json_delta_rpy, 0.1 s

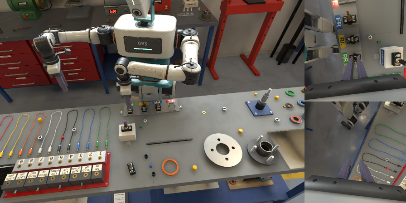R 358 -403 142, 0 0 -100, 88 48 0, 34. L 369 -48 60, 0 0 -100, 96 26 0, 13. Base. Camera 1007 204 797, -67 -13 -73, -16 99 -3

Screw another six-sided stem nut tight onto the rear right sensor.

{"left": {"grip": 0.22}}
